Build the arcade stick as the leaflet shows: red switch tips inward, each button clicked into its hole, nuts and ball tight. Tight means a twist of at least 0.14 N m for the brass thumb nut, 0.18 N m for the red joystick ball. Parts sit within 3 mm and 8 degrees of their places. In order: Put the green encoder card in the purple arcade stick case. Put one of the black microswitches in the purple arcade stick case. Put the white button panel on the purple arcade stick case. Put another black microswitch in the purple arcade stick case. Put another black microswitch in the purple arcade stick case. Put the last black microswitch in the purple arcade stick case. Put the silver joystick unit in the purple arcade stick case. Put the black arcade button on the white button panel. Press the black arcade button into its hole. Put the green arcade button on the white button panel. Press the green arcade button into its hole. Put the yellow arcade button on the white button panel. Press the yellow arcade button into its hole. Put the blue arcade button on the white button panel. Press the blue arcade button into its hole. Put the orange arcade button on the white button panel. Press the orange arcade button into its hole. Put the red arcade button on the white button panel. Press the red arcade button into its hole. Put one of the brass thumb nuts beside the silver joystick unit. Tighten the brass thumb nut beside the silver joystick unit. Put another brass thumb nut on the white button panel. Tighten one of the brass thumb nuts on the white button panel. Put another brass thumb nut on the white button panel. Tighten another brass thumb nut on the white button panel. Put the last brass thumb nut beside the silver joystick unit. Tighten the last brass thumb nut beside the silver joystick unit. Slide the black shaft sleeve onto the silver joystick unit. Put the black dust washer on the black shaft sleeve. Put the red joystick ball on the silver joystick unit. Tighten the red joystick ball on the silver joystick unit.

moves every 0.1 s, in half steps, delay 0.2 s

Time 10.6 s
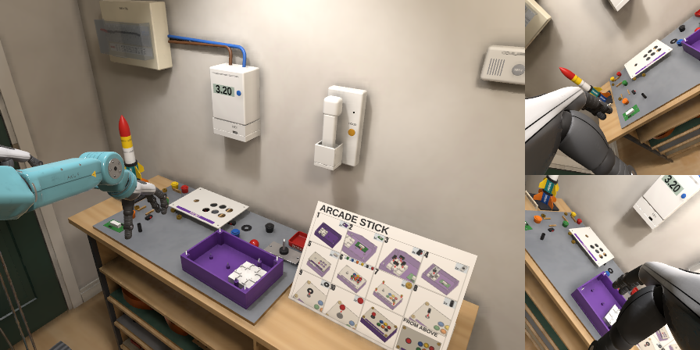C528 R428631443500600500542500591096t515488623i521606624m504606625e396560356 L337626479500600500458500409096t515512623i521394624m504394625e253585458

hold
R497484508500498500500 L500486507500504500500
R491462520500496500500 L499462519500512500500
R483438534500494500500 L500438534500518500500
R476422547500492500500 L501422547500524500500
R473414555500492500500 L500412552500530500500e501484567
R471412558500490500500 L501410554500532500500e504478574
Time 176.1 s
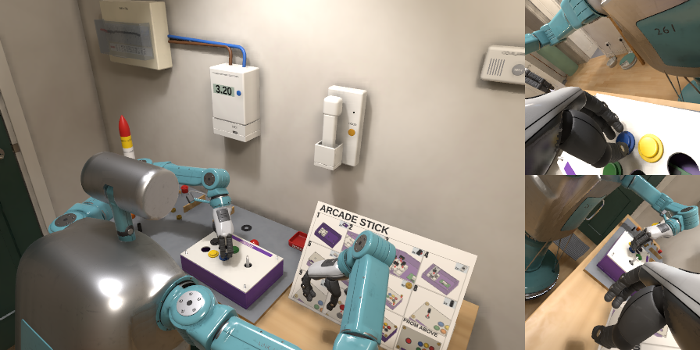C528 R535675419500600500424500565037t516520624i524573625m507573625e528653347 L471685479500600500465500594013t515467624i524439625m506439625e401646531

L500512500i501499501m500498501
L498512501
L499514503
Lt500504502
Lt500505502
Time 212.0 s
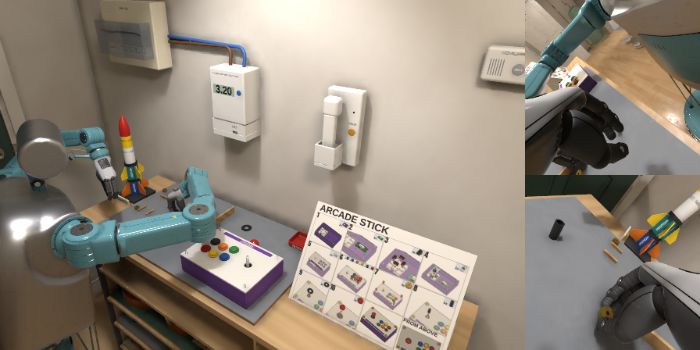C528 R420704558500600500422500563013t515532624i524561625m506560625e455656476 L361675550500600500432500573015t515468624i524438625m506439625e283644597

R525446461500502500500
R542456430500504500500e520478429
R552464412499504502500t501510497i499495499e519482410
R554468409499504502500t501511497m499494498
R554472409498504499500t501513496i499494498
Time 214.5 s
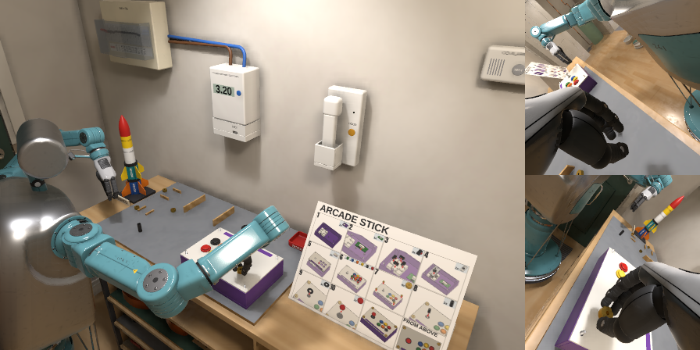C528 R487679448500600501434499575012t515533624i524560625m506560625e446652405 L361675550500600500432500573015t515468624i524438625m506439625e283644597

hold
hold
hold
R500508500
R501516498
R501514498
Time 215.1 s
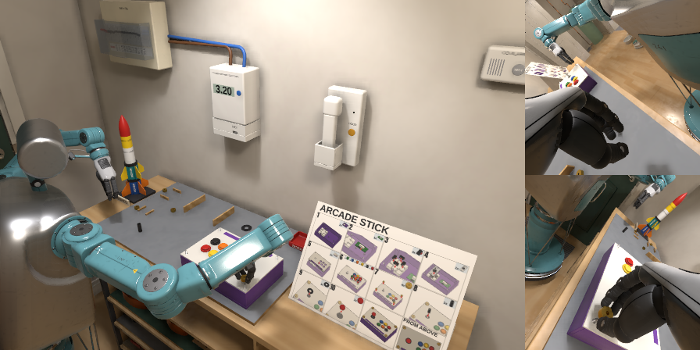C528 R488682447500600500434500575012t515533624i524560625m506560625e445652404 L361675550500600500432500573015t515468624i524438625m506439625e283644597

R502508501
R500510500
R500514500
R500514500
R500512500
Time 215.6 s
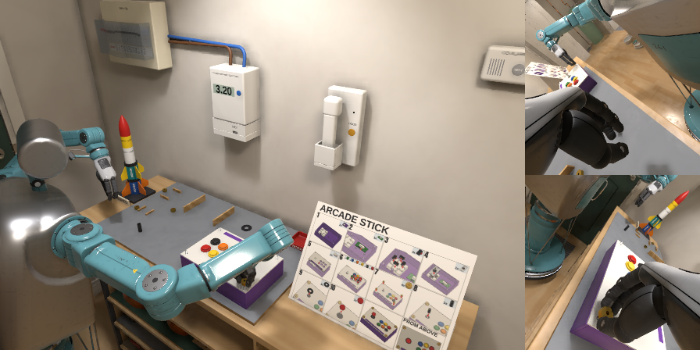C528 R488686447500600500434500575012t515533624i524560625m506560625e445652404 L361675550500600500432500573015t515468624i524438625m506439625e283644597

R500508500
R500504500
hold
hold
R500502500500542500500
R500502500500582500500
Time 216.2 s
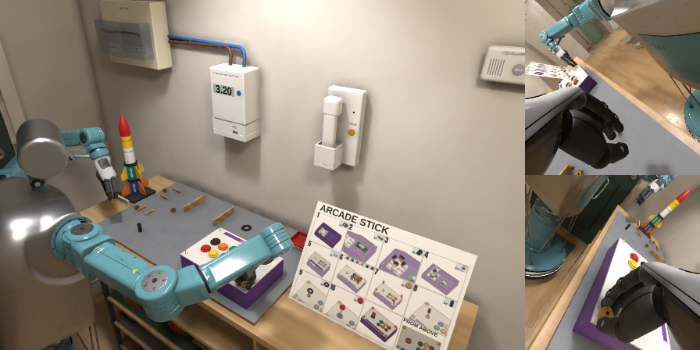C528 R488687447500600500434500575012t515532624i524560625m506560625e445652403 L361675550500600500432500573015t515468624i524438625m506439625e283644597

R500502500500600500500
R500502500500602500500e428496436
R500502500500602500500
R500502500501600498500
R500502500501600498500
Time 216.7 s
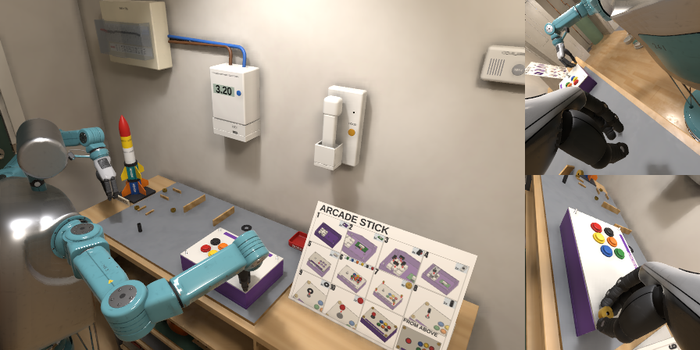C528 R488687447499600499514501599012t515532624i524560625m506559625e428650388 L361675550500600500432500573015t515468624i524438625m506439625e283644597

R500502500501600498500e448466475
R500502500501596498500
R500502500501594498500
R500502500501594498500e503474506
R502502501501594498500
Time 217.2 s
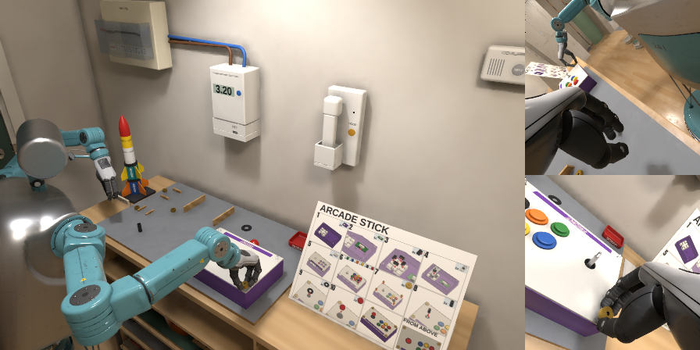C528 R488687447499600499586501551012t514532624i524560625m506560625e417641382 L361675550500600500432500573015t515468624i524438625m506439625e283644597

R502502501500596500500t503515496
R502502501500600500500
R502502501498602499500
R502502501498600499500t503514496i499495498m500494498
R502502501498572499500t501506498i499498499m500497499
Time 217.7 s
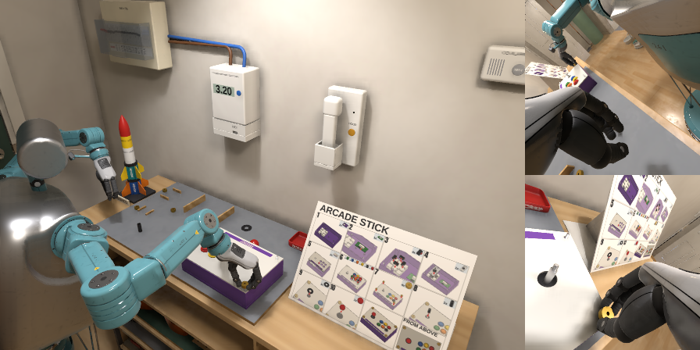C528 R488687447500600501590501456012t514532624i524560625m506560625e430639391 L361675550500600500432500573015t515468624i524438625m506439625e283644597

R500502500498532499500t500499500i500501500m500501500
hold
Rt501499500i500502500m500502500
Rt501498500i500502500m500502500
Rt501496500i500504500m500504500
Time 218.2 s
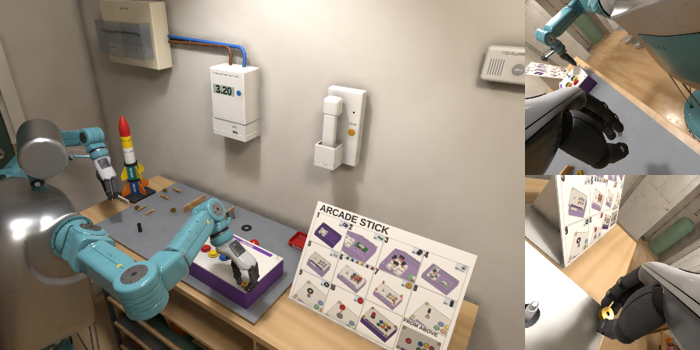C528 R488687447500600500578500437016t514530624i524561625m506562625e437643396 L361675550500600500432500573015t515468624i524438625m506439625e283644597

Ri500505500m500504500
hold
hold
Rm500501500
hold
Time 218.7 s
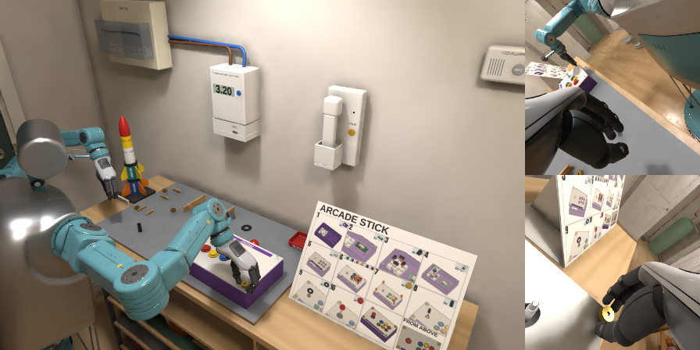C528 R488687447500600500578500437025t515526624i524567625m506567625e437643396 L361675550500600500432500573015t515468624i524438625m506439625e283644597

hold
R501498498
R499496497t501500500
hold
R500500500500492500500e496504495
R502500501500456500500
R500500500499416502500
R497500498499396502500
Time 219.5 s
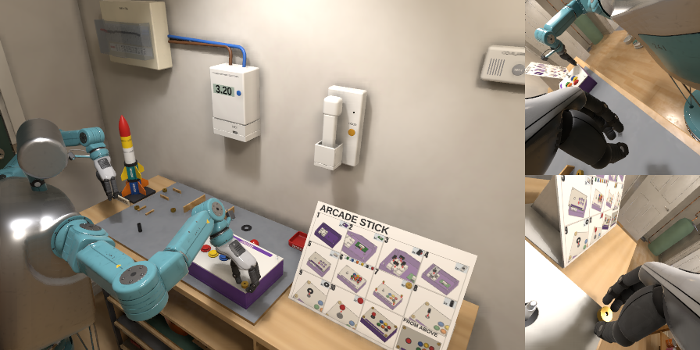C528 R488687447500600500582500442025t515526624i524567625m506567625e435642394 L361675550500600500432500573015t515468624i524438625m506439625e283644597

R497500501502394501500e420488450
R500498500503398499500
R501498498503404499500e458514476
R501498498503406499500
R502500501502406501500
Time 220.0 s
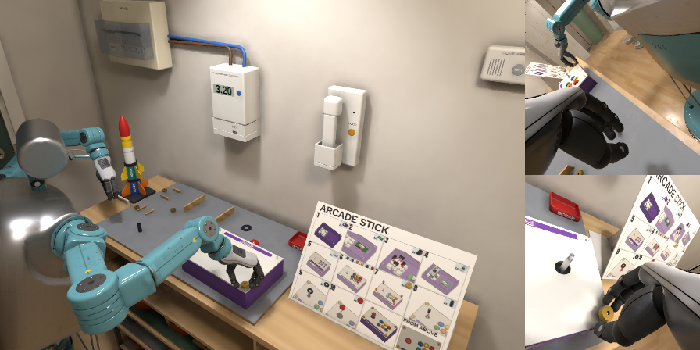C528 R488687447499600499596501529025t515526624i524567625m506567625e417639383 L361675550500600500432500573015t515468624i524438625m506439625e283644597

R502500501502404501500
R500500500500398500500e544548516
R500500500501394498500
R502500501500392500500
R502500501500392500500t500505500i500496500m500495500
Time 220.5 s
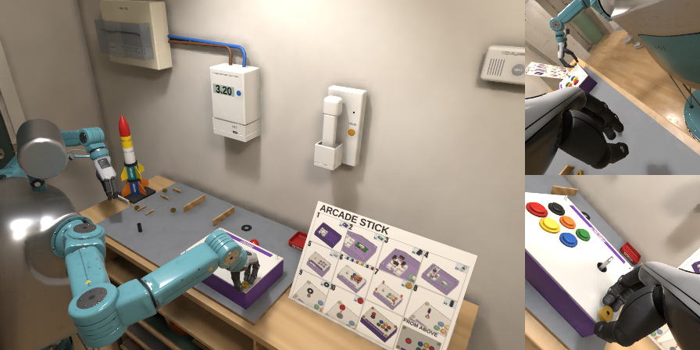C528 R488687447500600500537500593025t515526624i524567625m506567625e425649385 L361675550500600500432500573015t515468624i524438625m506439625e283644597

R499500502500392500500
R498500499497394501500t500505500i500496500m500495500
R500502500497394501500t500501500i499500500m500499500
R500502500497412501500t500505498i499499499m500498499
R500502500497452501500t500511497i499496499m500496498
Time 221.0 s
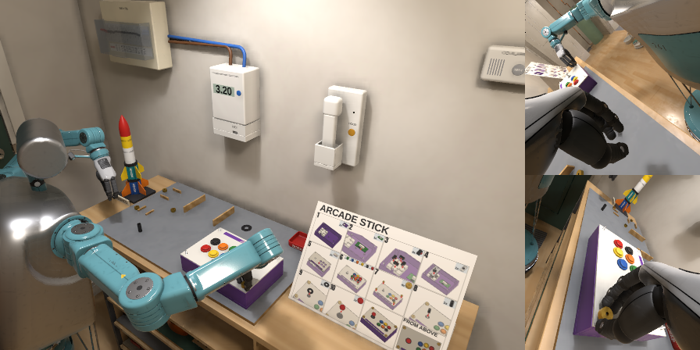C528 R488687447500600501443500582016t516531625i524563625m506562625e444652403 L361675550500600500432500573015t515468624i524438625m506439625e283644597

R498500499497504501500t501515495i500494498m500494497
R498500499496560500500
R498500499497594501500t501514496i499494499m500494498e441494430
R498500499500606500500
R498500499500608500500e422492428
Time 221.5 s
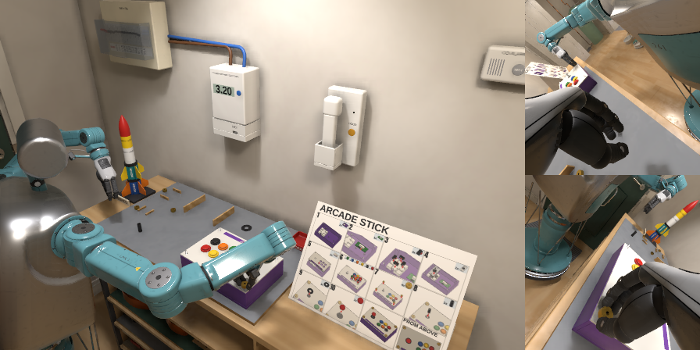C528 R488687447500600500441500581013t516533624i524561624m507561624e441651400 L362675550500600500432500573015t515468624i524438625m506439625e283644597

R498500499500610500500i499495498
R500500500500610500500t501512496m499495498e423486445
R500500500500608500500t501511497i500496499
R500500500501604498500m499496498
R500500500499600497500t501510497
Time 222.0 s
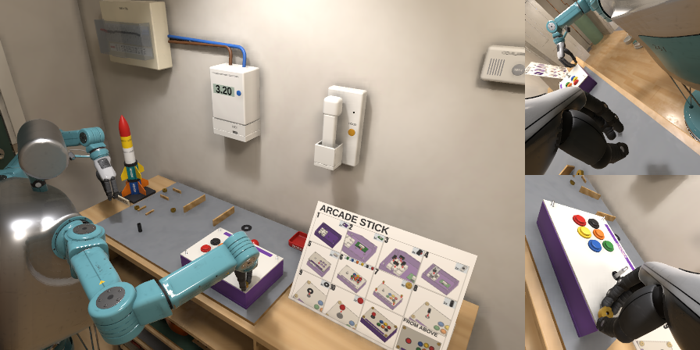C528 R488687447499600499545501589013t515533624i523561625m506561625e422647384 L361675550500600500432500573015t515468624i524438625m506439625e283643597

R499500502499596497500e476456498
R500500500501592498500m500497499
R500500500502594501500t502509497
R500500500500598500500e545490526
R502502501501604498500
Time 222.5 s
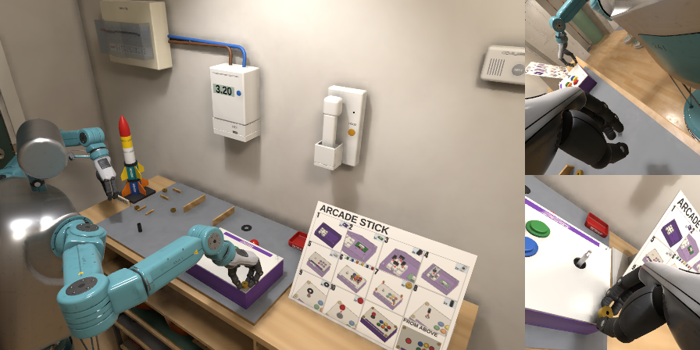C528 R488687447499600499595501531013t515533624i524561625m506561624e418636384 L361675550500600500432500573015t515468624i524438625m506439625e284644597

R502500501501608498500
R502500501500606500500t501508498i499496499
R503500499498572499500t500504499i499499499m500499499
R501500498498526499500t500501500i500501500m500501500
R501500498499470502500t501500500i500502500m500502500
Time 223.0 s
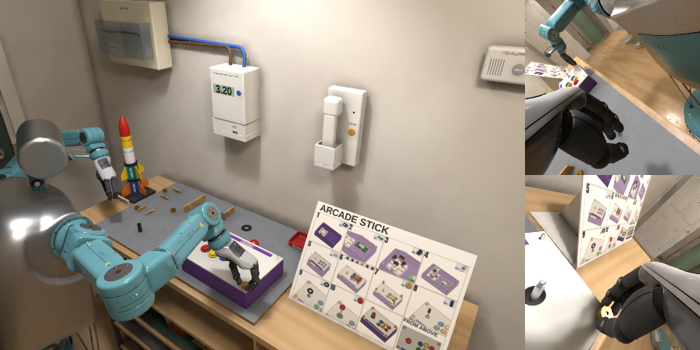C528 R488687447500600500580500439014t515531624i524561625m506560624e436641396 L362675550500600500432500573015t515468624i524438625m506439625e283644597

R500502500501424503500t501499499i501503500m500502500e436472454
R498502499501400503500t501499499i500503500m500503500
R498500499501392503500t500498499i500503500m500503500
R499498497502394501500e433498460
R501498498503402499500t499498500i500502500
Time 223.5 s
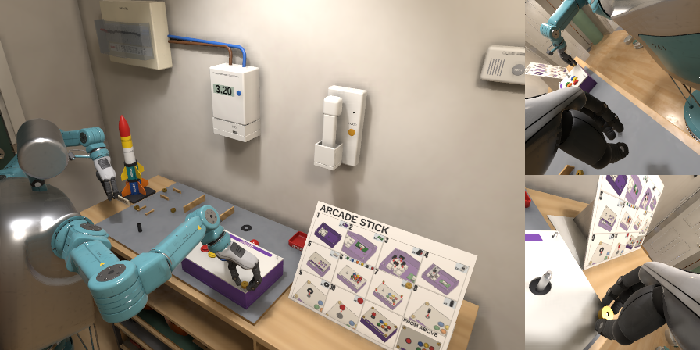C528 R488687447499600499599501488019t516529624i524564625m506564624e422635387 L361675550500600500432500573015t515468624i524438625m506439625e284644597

R500500500503406499500t499499501m500501501
R502500501503408499500m501502501e498538492
R503498499503410499500e519558499
R503500499502404501500
R500500500502396501500
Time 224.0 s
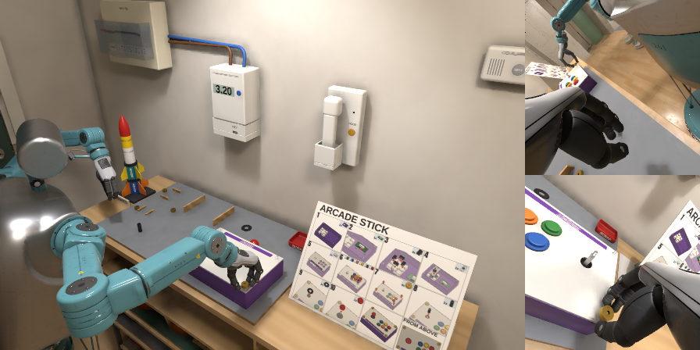C528 R488687447500600499572501569024t515527624i524566625m506566625e418643382 L361675550500600500432500573015t515468624i524438625m506439625e283644597

R499500502500392500500
R502500501500392500500t500503500i500498500m500497500
R502500501500392500500t500505500i500496500m500495500
R500500500500392500500t500505500m500495500
R500502500497392501500t500501500i500496500m500496500
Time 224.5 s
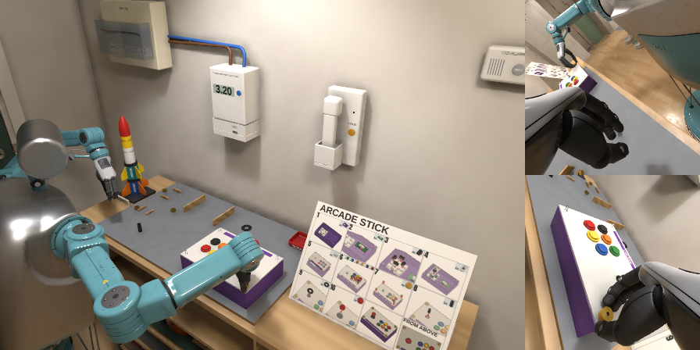C528 R488687447500600500484500599021t515529624i524566625m507565625e436650394 L361675550500600500432500573015t515468624i524438625m506439625e283644597

R500502500497404501500t500502499i500501500m500499499
R500502500497442501500t500508497i499499499m499497498
R498502499496488500500t500514496i499496499m499496498
R498502499496544500500t501515496i499495499m500494498
R500500500498586499500
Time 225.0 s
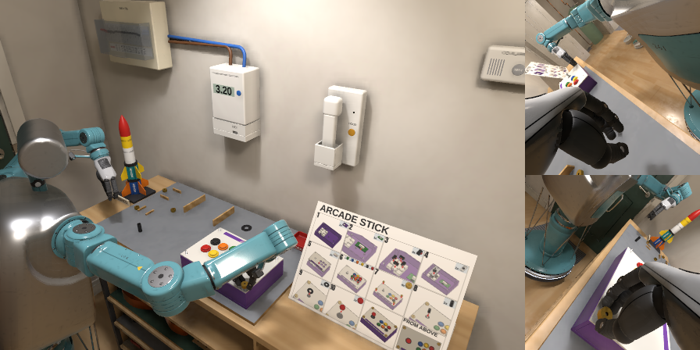C528 R488687447500600501421499561015t516531624i524562624m506561624e447652407 L362675550500600500432500573015t515468624i524438625m506439625e284644597

R498500499498606499500t502515496i499495499m500494498e432494422
R498500499500610500500
R500502500500610500500t501513496
R500502500500608500500t501512497i499496499m500495498
R500502500500608500500t501510497i499497499
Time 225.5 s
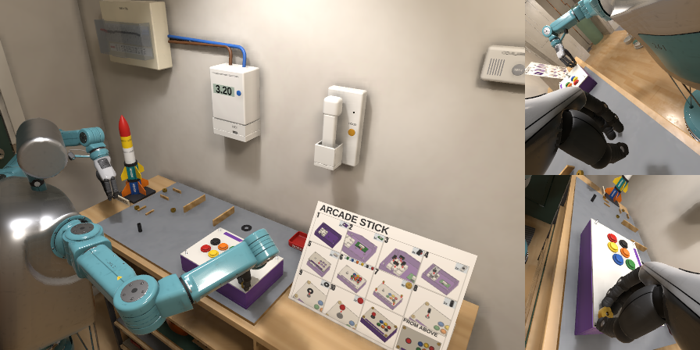C528 R488687447500600500490500600013t515533624i523561625m506561625e430650389 L361675550500600500432500573015t515468624i524438625m506439625e283644597

R500502500501606498500t502509497m500496498
R500500500501598498500i500498499e454456483
R500500500501592498500t502508498
R500502500500592500500t501509498i500497499e493462505
R500502500500592500500t501511497i499496499m499495498
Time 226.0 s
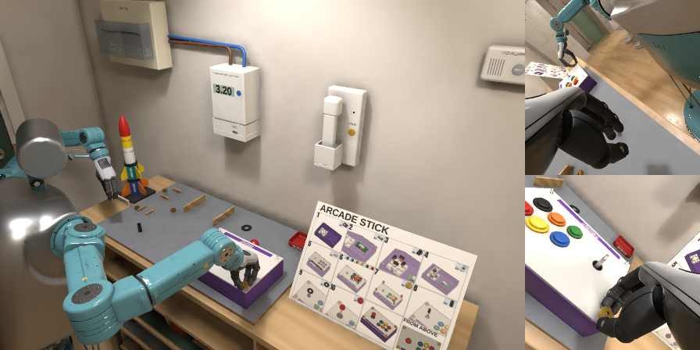C528 R488687447500600499575501566014t515532624i524562625m507561625e417639382 L361675550500600500432500573015t515468624i524438625m506439625e283644597

R502502501501596498500m499494498
R502500501501602498500t502511497i499495499e556500532
R503500499501608498500
R503502499500608500500
R501500498500588500500t501506498i499498499m500497499
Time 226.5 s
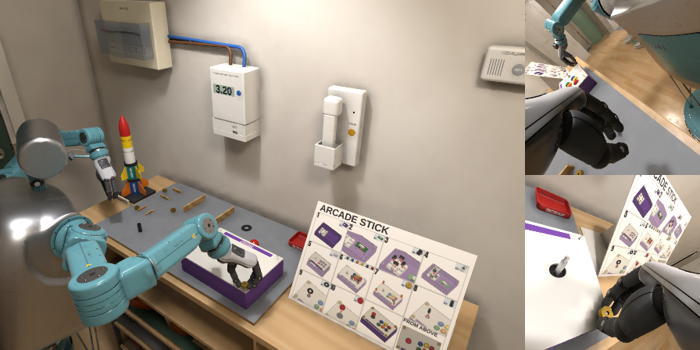C528 R488687447500600500598500483013t515533624i524561625m506561625e427636390 L361675550500600500432500573015t515468624i524438625m506439625e284644597

R501502498500546500500t500501500i500501500m500501500
Rt500500499i500502500
R499500497499502502500t500499500i500503500m500502500
Ri500503500m500503500
Rt500499500i500503500m500504500
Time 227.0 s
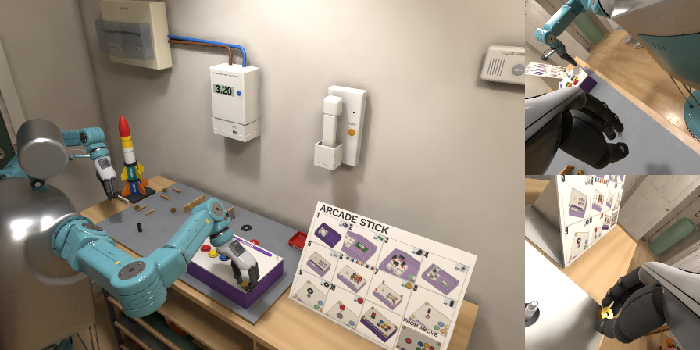C528 R488687447500600500578500437016t515530624i524562625m506561625e437640396 L361675550500600500432500573015t515468624i524438625m506439625e284644597

Rt500498499
R500500500500480500500
R502502501500438500500t500499500
R500500500500406500500m500501500e424470447
R497498501502394501500
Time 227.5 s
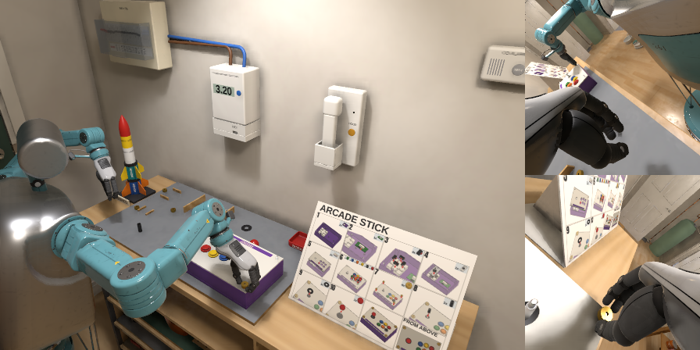C528 R488687447500600500585500447022t515528624i524566625m506565625e432637393 L362675550500600500432500573015t515468624i524438625m506439625e284644597

R497500501502396501500t500499500i500501500
R500500500502400501500e446506469
R501498498503404499500
R503498499503408499500
R503498499503412499500e512550495
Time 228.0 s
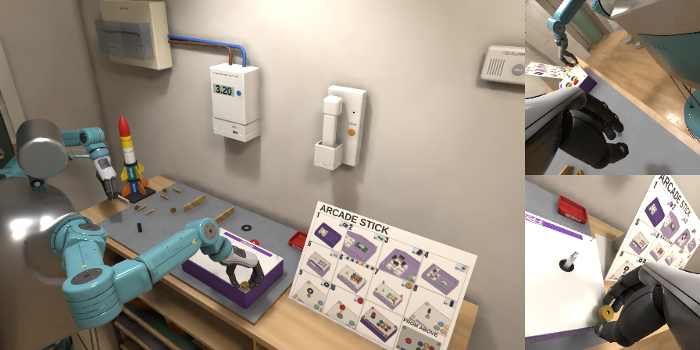C528 R487687447499600499590501544024t515527624i524567625m506566625e417636383 L361675550500600500432500573015t515468624i524438625m506439625e283644597

R502500501502406501500
R500500500500398500500
R500500500500394500500
R499500502500392500500
R501500503500392500500t500504500i500497500m501496500
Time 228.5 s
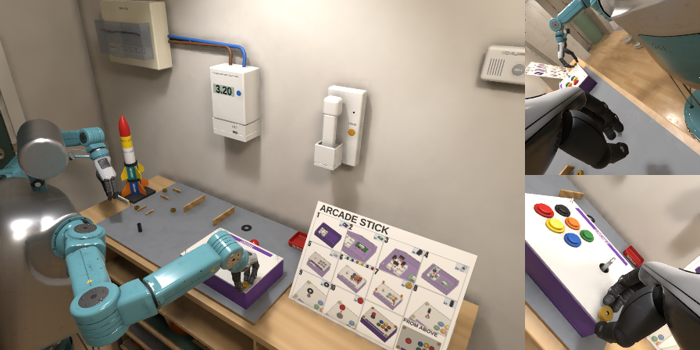C528 R488687447500600500532500595025t515527624i524567625m506566625e426648386 L361675550500600500432500573015t515468624i524438625m506439625e284644597

R500500500500392500500
R500502500498392499500t500504500i500497500
R500502500497394501500t500504500i500496500m500497500
R500502500497424501500t500499500
R500502500497466501500t500503499i500500499m499499500
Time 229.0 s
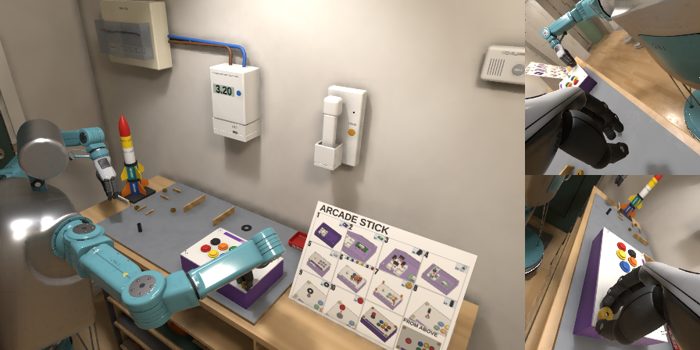C528 R488687447500600501430499572017t515530624i524563625m507562625e445652404 L361675550500600500432500573015t515468624i524438625m506439625e284644597

R498502499496522500500t500509497i500499499m499498499
R500502500496574500500t501515495i499496498m500495497
R498500499498600499500t501514496m500495498e437492425
R498500499500608500500i499495499m500495498
R498500499502608501500
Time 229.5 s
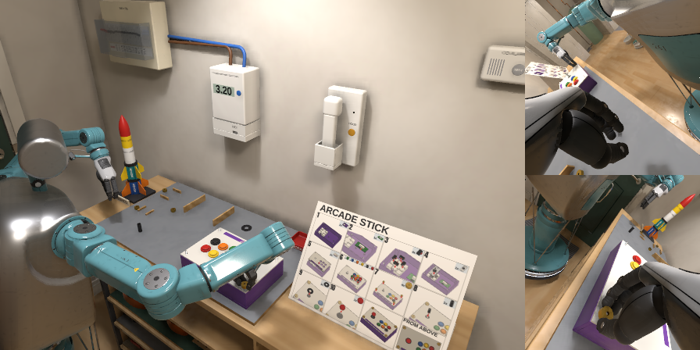C528 R488687447500600499446501584013t515533623i523561624m506561624e440651398 L362675550500600500432500573015t515468624i524438625m506439625e284644597

R498500499500608500500t503512497m500494498
R500500500501610498500
R500500500501610498500e431466463
R499500502501602498500
R499500502501594498500e465454489
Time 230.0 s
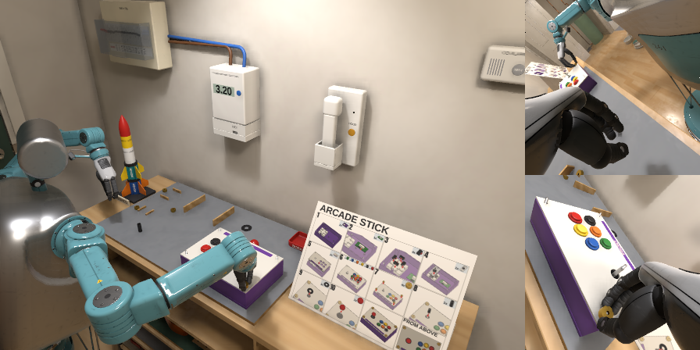C528 R488687447500600499541501591013t515533624i523562625m507561624e421645384 L361675550500600500432500573015t515468624i524438625m506439625e284644597

R499500502501590498500
R500500500501590498500
R500500500501590498500e521478519
R500500500500596500500
R502500501500604500500
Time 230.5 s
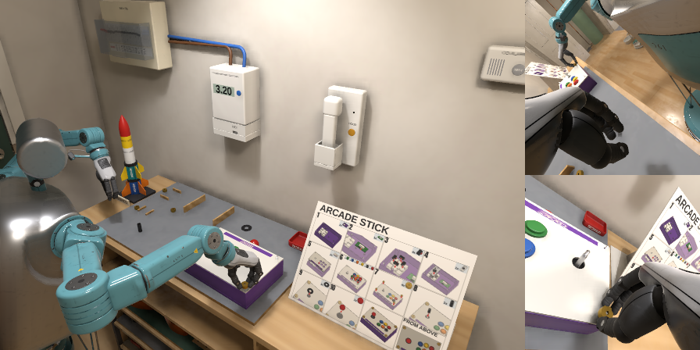C528 R488687447500600499596501528013t516533624i523562625m507561625e418634384 L361675550500600500432500573015t515468624i524438625m506439625e283644597

R502500501501608498500e584524550
R502500501499604497500t501509498i499496499m499496499
R503500499498568499500t500504499i500499499m500499499
R501500498499522502500t501500500i500501500m500501500
R500500500501466503500t501500500i500502501m501502500
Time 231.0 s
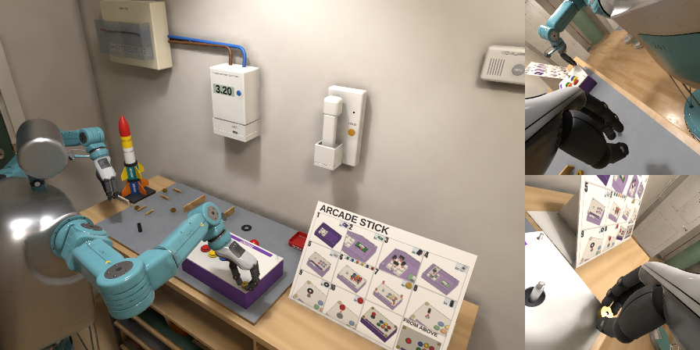C528 R488687447501600500581500442013t515532624i523561625m506560625e436640396 L361675550500600500432500573015t515468624i524438625m506439625e283644597

R500502500501420503500t501499499i500503500m500502500
R498502499500396500500t501499499i500503500m500503500e413470443
R498500499502392501500t500499500i500502500
R500500500502398501500t500499500
R501498498503406499500t500498500m500502500e456514472
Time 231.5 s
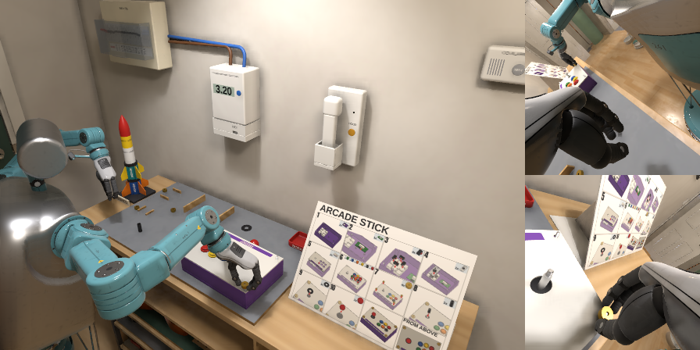C528 R488687447500600499600500491019t516530624i523564625m507563625e422634386 L361675550500600500432500573015t515468624i524438625m506439625e283644597

R501498498503408499500t499498500i500501500m500502500
R501500498502410501500
R502500501502410501500i500501500e520554498
R502500501502402501500
R502500501500396500500
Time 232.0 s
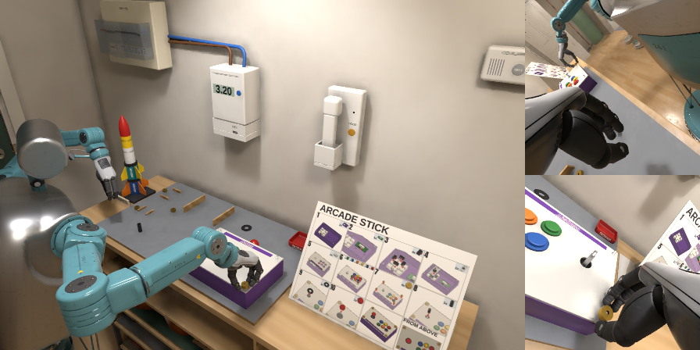C528 R488687447499600499572501569023t515527624i523566625m507566625e418642383 L361675550500600500432500573015t515468624i524438625m506439625e283644597

R500500500500394500500i500501500
R500500500500392500500t500503500i500498500m500498500
R500500500500392500500t500504500i500497500m500496500
R500500500500392500500
R500502500498392499500t500503500i500497500m500496500
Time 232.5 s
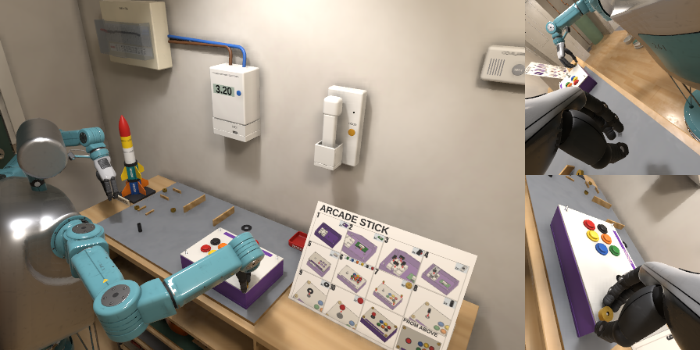C528 R488687447500600500484500599022t515528624i523565625m507565625e435650393 L361675550500600500432500573015t515468624i524438625m506439625e283644597

R500502500497402501500t500501500i500499500m500500501
R500502500497440501500t500505499m500499500
R500502500497488501500t501511497i500497499m499496498
R498502499496546500500t501514495i499495498m499494497
R498500499497588501500t501513496e450496435
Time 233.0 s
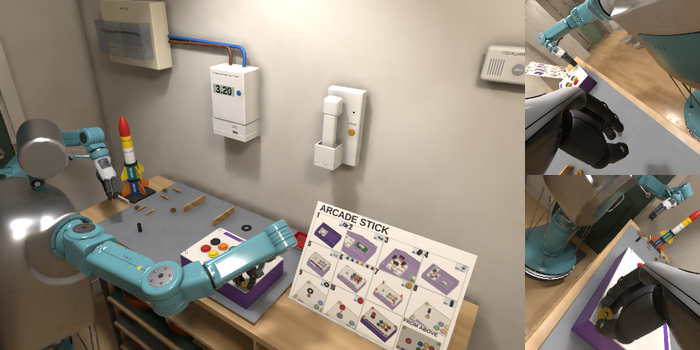C528 R488687447500600501421499561016t516531624i523562625m507562625e447652407 L362675550500600500432500573015t515468624i524438625m506439625e283644597

R498500499498604499500t501514496i499495499m500494498
R500500500500608500500
R500500500500610500500
R500500500500610500500
R500500500501608498500t501513496
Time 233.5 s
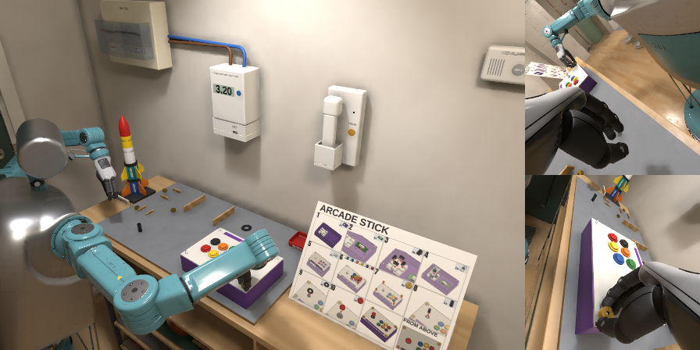C528 R488687447500600499500501600013t515533624i523561625m506561625e431649389 L361675550500600500432500573015t515468624i524438625m506439625e283644597

R500500500501606498500
R500500500501598498500t501512496m500495498
R500500500501592498500t501511496e472454496
R500500500503590499500
R500502500503590499500t501511497e512482511
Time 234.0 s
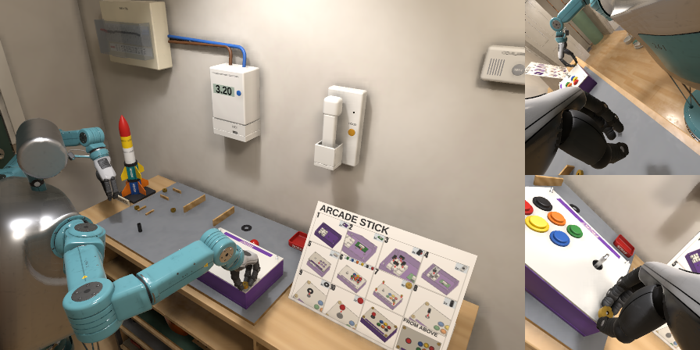C528 R488687447500600499576501566013t515533624i523561625m506561625e417638383 L361675550500600500432500573015t515468624i524438625m506439625e283644597

R500500500500592500500
R502500501500600500500t501512496e556502532
R502500501500606500500
R503500499501608498500
R501500498498592499500t501507498i500497499m500497499
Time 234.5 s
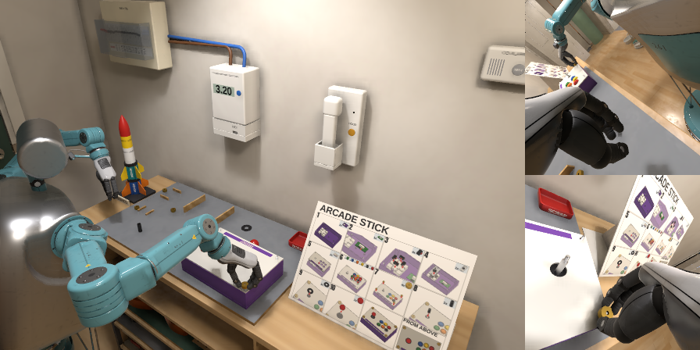C528 R488687447499600500597501475013t515533624i523561625m506561625e427636389 L361675550500600500432500573015t515468624i524438625m506439625e284644597

R501500498498550499500t500502500i500499500m500499500
Rt500499500i500501500m500501500
Ri500502500m500502500
Rt500499500i500503500m500503500
Rt500499500i500504500m500503500
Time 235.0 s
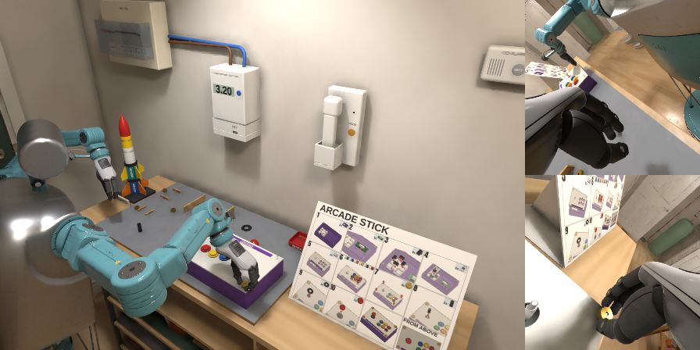C528 R488687447501600500578499437017t515530624i524562625m506562625e437640396 L361675550500600500432500573015t515468624i524438625m506439625e284644597

Ri500502500
R500500500502484501500t500499499
R500500500502444501500m500501500e454480464
R500500500499410502500
R498500499500396500500t500499500i500501500m500501500
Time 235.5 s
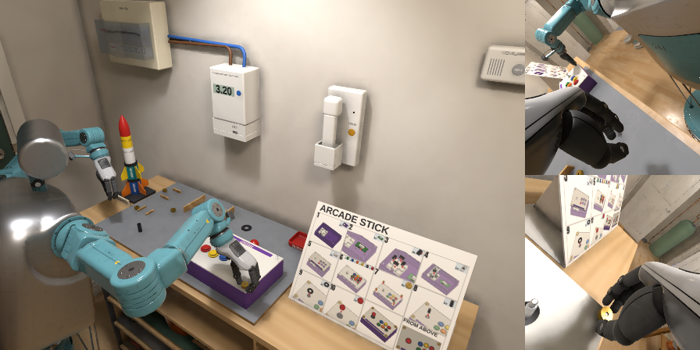C528 R488687447500600500584500446021t515529624i524565625m506565625e432638393 L362675550500600500432500573015t515468624i524438625m506439625e284644597

R497502501502394501500m500501500
R500500500502398501500t500499501e443504467
R501498498503404499500
R503498499503408499500m500501501
R503498499503410499500i500501500e510548494
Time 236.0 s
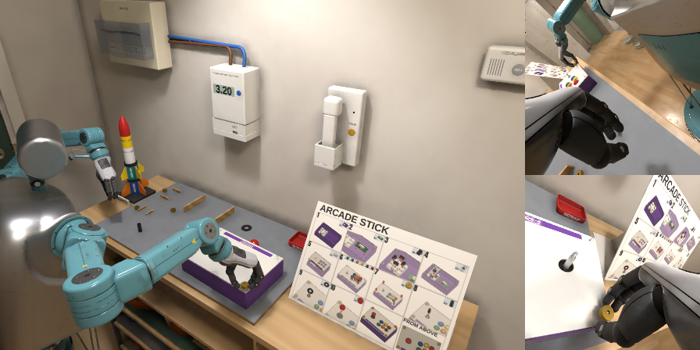C528 R487687447499600499590501543023t515527624i524566625m506566625e417636383 L361675550500600500432500573015t515468624i524438625m506439625e283644597

R502500501502406501500m500501500
R500502500500398500500
R500500500500394500500
R499500502500392500500i500501500
R499500502500392500500t500505500i500497500m500496500
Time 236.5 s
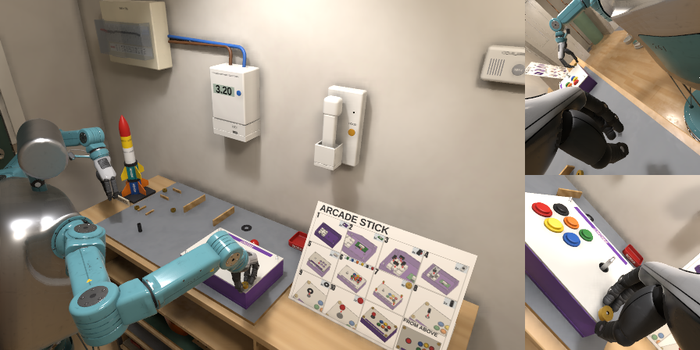C528 R488687447500600500533500594024t515527624i524567625m506567625e425648386 L361675550500600500432500573015t515468624i524438625m506439625e284644597

R500500500500392500500
R500500500498394499500t500505500m500495500
R500502500497394501500t500499500i500496500m500496500
R500502500497420501500t500499500
R500502500497462501500t500501500i500501501m500499500
